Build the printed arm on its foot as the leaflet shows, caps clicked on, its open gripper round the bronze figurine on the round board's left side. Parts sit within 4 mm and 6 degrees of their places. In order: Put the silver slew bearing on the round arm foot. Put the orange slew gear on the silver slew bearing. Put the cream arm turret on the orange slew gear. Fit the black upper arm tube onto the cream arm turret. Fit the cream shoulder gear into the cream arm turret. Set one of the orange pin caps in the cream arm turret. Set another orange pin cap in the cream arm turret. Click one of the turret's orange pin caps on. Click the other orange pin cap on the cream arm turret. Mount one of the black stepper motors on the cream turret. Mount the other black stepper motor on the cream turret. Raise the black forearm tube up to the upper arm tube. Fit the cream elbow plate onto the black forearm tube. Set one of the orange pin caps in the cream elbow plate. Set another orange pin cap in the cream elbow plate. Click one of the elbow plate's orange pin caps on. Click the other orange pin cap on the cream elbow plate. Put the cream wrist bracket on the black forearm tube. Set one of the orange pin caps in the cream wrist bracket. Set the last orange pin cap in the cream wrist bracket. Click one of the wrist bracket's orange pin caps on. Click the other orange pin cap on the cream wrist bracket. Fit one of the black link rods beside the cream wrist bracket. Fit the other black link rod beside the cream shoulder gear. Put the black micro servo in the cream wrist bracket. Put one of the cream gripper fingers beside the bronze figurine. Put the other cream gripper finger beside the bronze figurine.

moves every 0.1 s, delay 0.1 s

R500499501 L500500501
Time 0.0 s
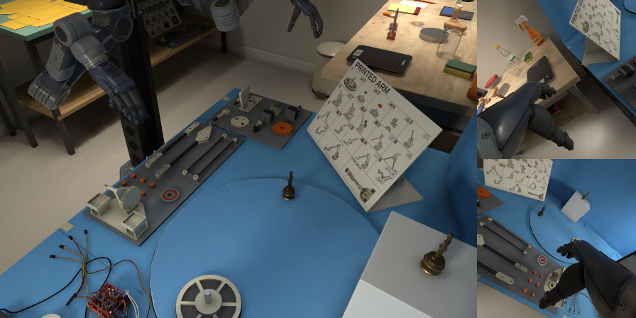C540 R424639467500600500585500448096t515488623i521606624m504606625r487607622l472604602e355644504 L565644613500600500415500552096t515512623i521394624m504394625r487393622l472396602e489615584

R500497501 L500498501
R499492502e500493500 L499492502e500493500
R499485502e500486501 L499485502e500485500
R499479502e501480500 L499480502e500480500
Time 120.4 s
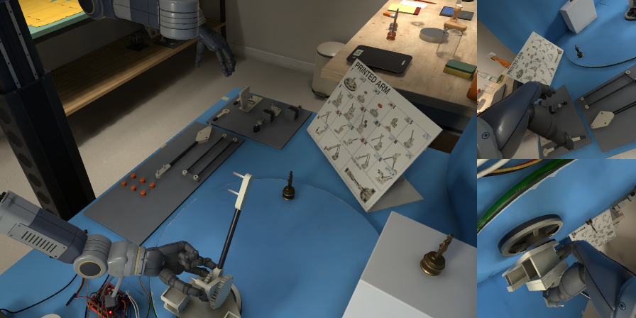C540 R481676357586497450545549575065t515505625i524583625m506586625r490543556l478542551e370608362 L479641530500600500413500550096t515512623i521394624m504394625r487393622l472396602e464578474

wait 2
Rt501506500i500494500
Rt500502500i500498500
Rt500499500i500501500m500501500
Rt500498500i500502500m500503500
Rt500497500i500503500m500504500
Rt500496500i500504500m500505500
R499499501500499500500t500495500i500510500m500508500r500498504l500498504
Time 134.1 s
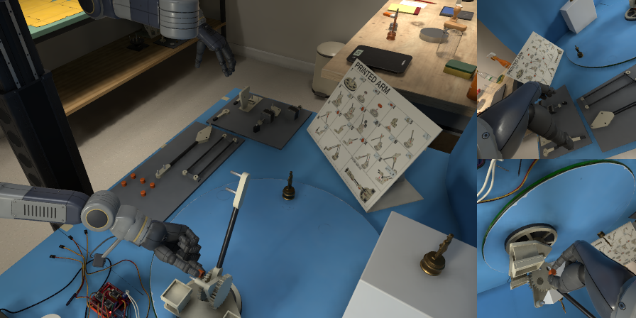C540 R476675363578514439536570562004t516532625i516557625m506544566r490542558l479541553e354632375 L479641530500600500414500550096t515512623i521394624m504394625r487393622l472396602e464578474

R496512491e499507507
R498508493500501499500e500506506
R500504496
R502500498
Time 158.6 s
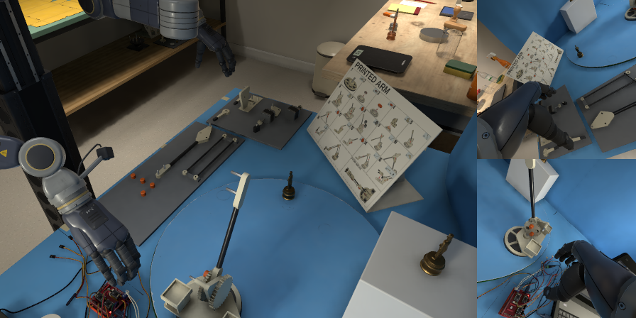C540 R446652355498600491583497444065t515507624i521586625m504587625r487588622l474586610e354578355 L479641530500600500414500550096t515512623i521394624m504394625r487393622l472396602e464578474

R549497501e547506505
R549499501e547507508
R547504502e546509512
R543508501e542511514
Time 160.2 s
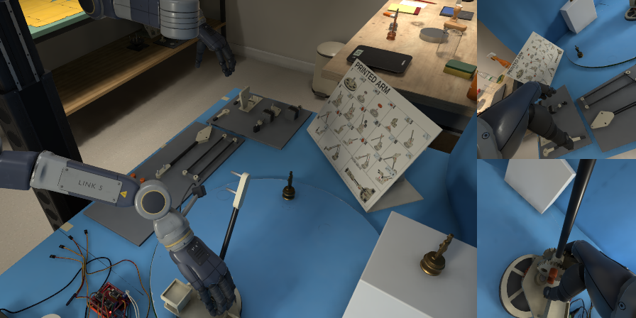C540 R484677353498600491583496444065t515507624i521586625m504587625r487588622l474586610e389597366 L479641530500600500413500550096t515512623i521394624m504394625r487393622l472396602e464578474

hold
Rt500510500i500491500m500492500r500492500l499496499
Rt500513500i500488500m500488500r500488500l499493499
Rm500488500r500488500
Rt500509500i500497500m500499500r500496500
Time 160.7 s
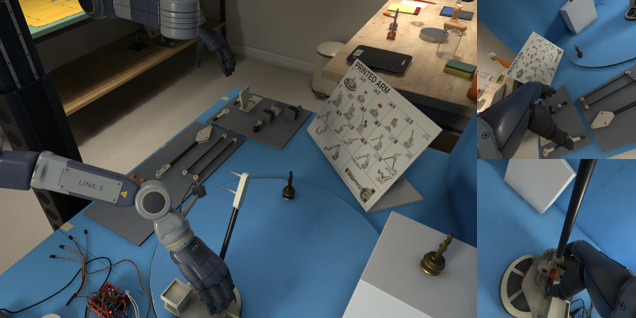C540 R484677353498600491583496444049t515515624i521579626m504579625r487578622l473579609e389597366 L479641530500600500414500550096t515512623i521394624m504394625r487393622l472396602e464578474

Rt501524495i500490498m500498498r500497499
Rt503539488i500482496m500493498r501495499
R499500501t504542485i500478495m500490497r501494499
Rt504542484i500474494m500485497l500498500
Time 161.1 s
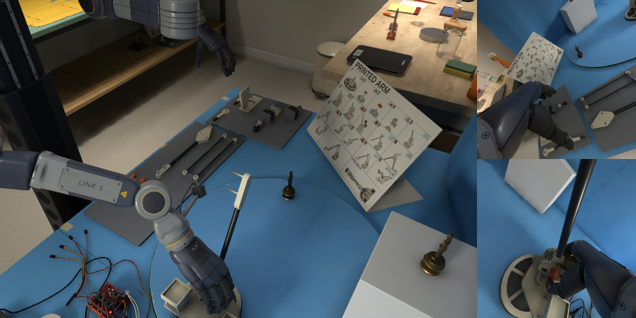C540 R484677353498600491583496444045t516519624i521579625m504579625r488579622l473579609e389597366 L479641530500600500414500550096t515512623i521394624m504394625r487393622l472396602e464578474

Ri499473494r500493499l500495500
Rt503539486i499474494m500486497l500496500
Rt502535489i499479496m500488498r500494499
Rt499501500i501495500m500495500r500496500l500502500
Rm500494500r500495500l500502500
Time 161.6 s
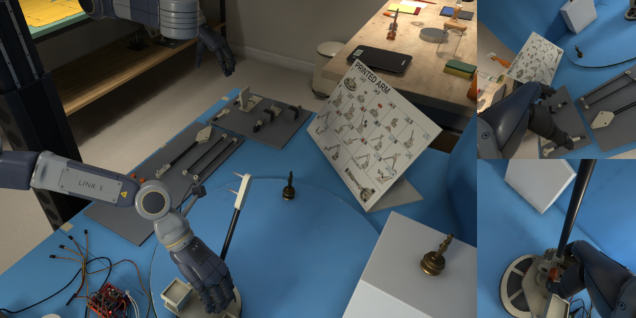C540 R484677353498600491583496444045t516519624i520578625m504579625r487579622l472575609e389597366 L479641530500600500414500550096t515512623i521394624m504394625r487393622l472396602e464578474

Ri501493500r501494500
Rm500493500r501494499
Rt499506499i500493499
Rt499508499i500493499m500493499r500495499
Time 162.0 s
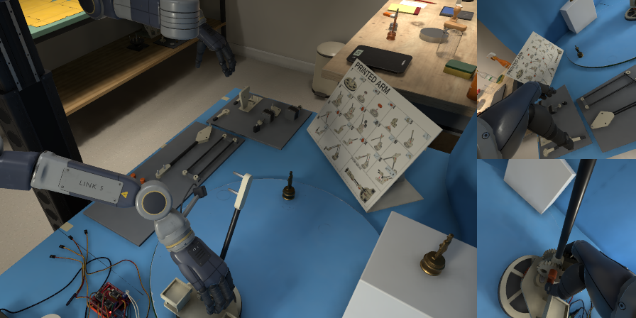C540 R484677353498600491583496444047t515514625i521576626m504576626r488576622l472577609e389597366 L479641530500600500414500550096t515512623i521394624m504394625r487393622l472396602e464578474

Rt499497500i500505500m500505499r500506500l500511500
Rt499493500i500510500m501510499r500512500
Rt499491500i500511500m501512499r501513499
Rt500493500r500508499l501502500
Rt501497500m500503500r500502500
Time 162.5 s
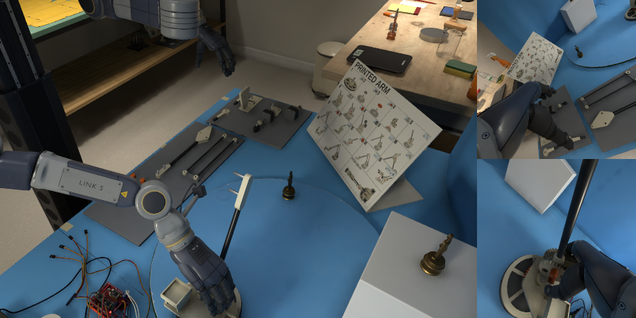C540 R484677354498600491583496444064t514507625i521586626m505586625r488587621l472587609e389597366 L479641530500600500413500550096t515512623i521394624m504394625r487393622l472396602e464578474

R499499500
R499497502499500500500l500502500
R500493504498500500500
R501488507496499500500
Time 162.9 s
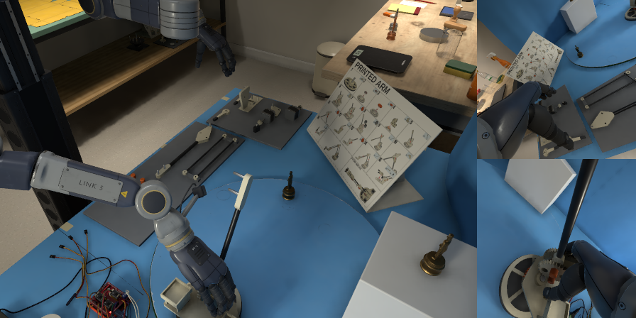C540 R484676354498599489583496444067t515506625i521588626m504588625r488588622l473590609e390596366 L479641530500600500414500550096t515512623i521394624m504394625r487393622l472396602e464578474

R503484510494497500500
R504484511494497500500
R503487509495498499500
R502492506497499499500
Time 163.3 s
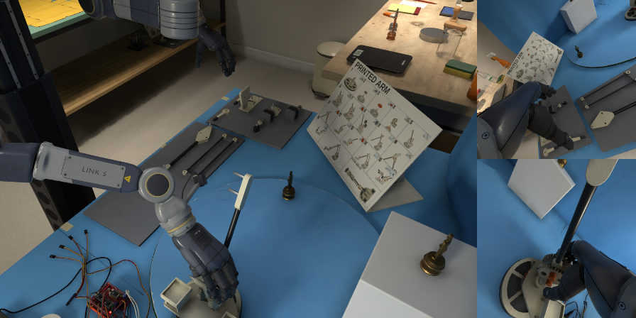C540 R486670358499598481585490448067t515506625i521588626m504588625r488588622l473590609e391593366 L479641530500600500414500550096t515512623i521394624m504394625r487393622l472396602e464578474

hold
hold
hold
hold
Rt500504500i500497500m500496500r500496500l500497500
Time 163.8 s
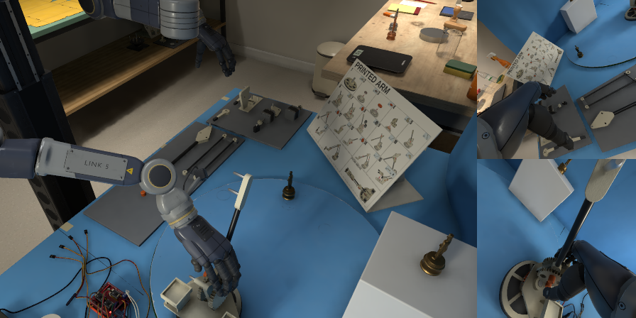C540 R486669358499598480585490448067t515506625i521588626m504588625r488588622l473590609e391593367 L479641530500600500414500550096t515512623i521394624m504394625r487393622l472396602e464578474

Rt500511500i500489500m500488500r500488500l500489500
Rt500511500m500488500r500488500l500489500
Rt500505500i500494500m500498500r500495500l500496500
Rt500506499i500499499m500501499r500498500
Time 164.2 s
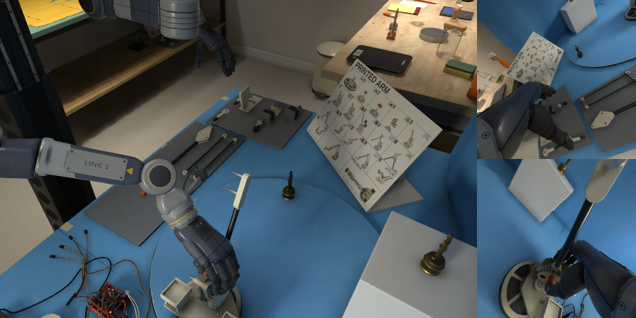C540 R487669358500598480585490448050t515515625i521580626m504579626r488579622l473579609e391593367 L479641530500600500413500550096t515512623i521394624m504394625r487393622l472396602e464578474

Rt501521496i499491499m500497499
Rt503536490i499482497m500491498r500495499
Rt503537488i499478496m500489498r500492498
Rt503539485i500472493m500483496l500498500
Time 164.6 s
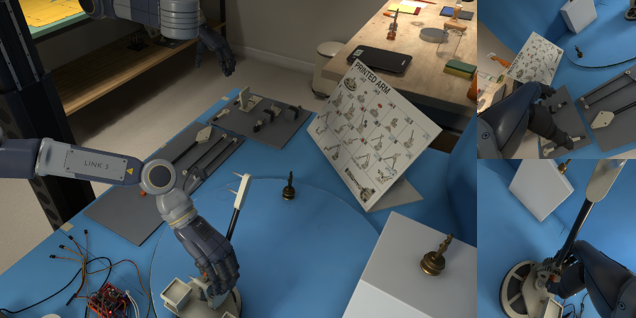C540 R486669358499598480585490448045t516520624i520581625m504580625r487580622l473581610e391593366 L479641530500600500414500550096t515512623i521394624m504394625r487393622l472396602e464578474

Rt503539485i500471493m500482496l500493500
Rr501492499
Rt502537487i499474495m500485497r501493499
Rt502532490i500479496m500487497r501494499
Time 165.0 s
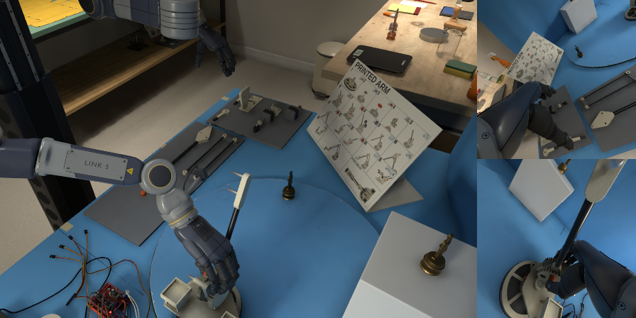C540 R486669358499598480585490448045t516519624i520579625m504579625r487578621l473574610e391593367 L479641530500600500414500550096t515512623i521394624m504394625r487393622l472396602e464578474

Rt499500500i500495500m500495500r500496500l500503500
Ri501493500m500494500
Ri500492500r500495500
Rt499503500i500492500m500493500r500495500
Rt499505500i500491499m500493499r500495500
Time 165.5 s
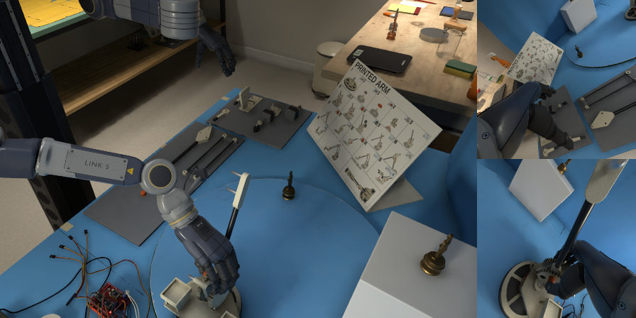C540 R487669358500598480585490448047t515515625i521578626m504577626r487577622l473577610e391593367 L479641530500600500414500550096t515512623i521394624m504394625r487393622l472396602e464578474

Rt499499500i500498499m500500499r500502500l500506500
Rt499491500i500506500m501508499r500510500l500513499
Rt500490499i500508499m501510499r501512499
Ri500508499m501510499r501510499
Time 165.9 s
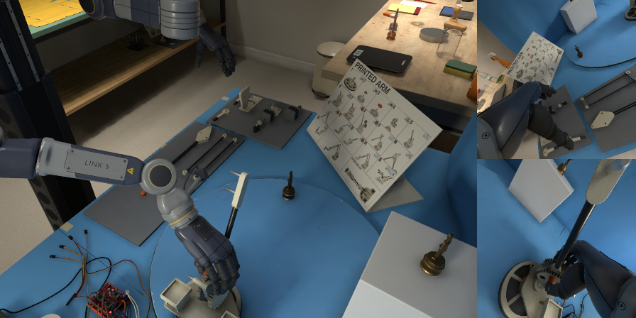C540 R486669358499598480585490448060t514509625i521583626m504583625r487584622l472588609e391593366 L479641530500600500414500550096t515512623i521394624m504394625r487393622l472396602e464578475

Rt501497500i500505500m500505500r500504500
Ri500503500m499501500
R500498500t500501500
R499492502t500501500i500499500r500499500e502494500
